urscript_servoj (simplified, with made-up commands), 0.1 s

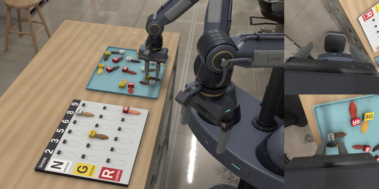R joints -4 -16 -67 130 -35 43 -80, 127 -461 896, 0 0 -100, 63 -78 0, 32. L joints -32 19 -5 78 -16 92 28, 432 109 1153, 0 0 -100, 0 -100 0, 110. Torso joints 493. Camera 952 540 1748, -49 -63 -59, -80 59 3
right: servoj([-0.0721, -0.2862, -1.1721, 2.2611, -0.6157, 0.7564, -1.4037])
right: rq_move(181)
left: servoj([-0.5643, 0.3395, -0.0958, 1.3548, -0.2788, 1.6114, 0.4830])
left: rq_move(0)
set_torso([0.493])

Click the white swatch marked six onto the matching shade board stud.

right: servoj([-0.1463, -0.2350, -1.2855, 2.2757, -0.5876, 0.6827, -1.4346])
